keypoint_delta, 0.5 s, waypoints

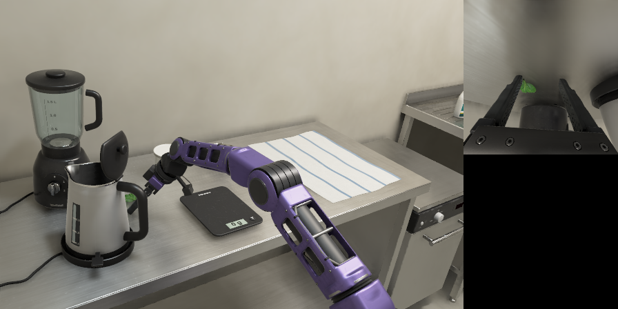R -206 760 1154, -55 82 16, -27 1 -96, 65. Camera 775, 4 45 89, 100 -9 0

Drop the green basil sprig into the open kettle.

R500502502499500495502500506
